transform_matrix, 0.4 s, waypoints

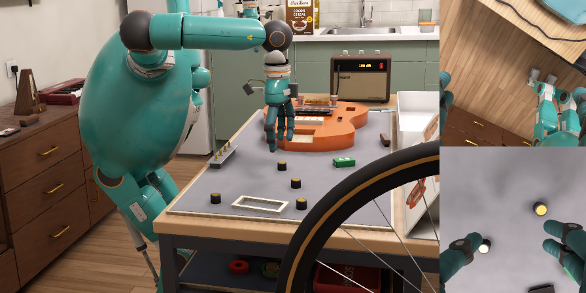R 426 -528 960, 1 3 -100, 29 96 3, 66, tips 0 -42 145, 12 41 146, -12 41 146. L 289 452 1054, 0 0 -100, 34 -94 0, 126, tips 0 75 145, 12 -74 147, -12 -74 147. Base. Camera 468 -1771 1324, -14 95 -29, 99 13 -4
right matrix: -0.956 0.294 0.014 0.426 0.294 0.955 0.027 -0.528 -0.005 0.030 -1.000 0.960; gripper: 0.066; thumb: 0.000 -0.042 0.145; index: 0.012 0.041 0.146; middle: -0.012 0.041 0.146
left matrix: 0.939 0.345 0.002 0.289 0.345 -0.939 -0.003 0.452 0.001 0.003 -1.000 1.054; gripper: 0.126; thumb: 0.000 0.075 0.145; index: 0.012 -0.074 0.147; middle: -0.012 -0.074 0.147
base: 0.000 0.000 0.000

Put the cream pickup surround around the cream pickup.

right matrix: -0.947 0.322 0.013 0.395 0.322 0.946 0.027 -0.690 -0.003 0.029 -1.000 0.925
left matrix: 0.939 0.343 0.003 0.289 0.343 -0.939 -0.003 0.452 0.002 0.003 -1.000 1.055
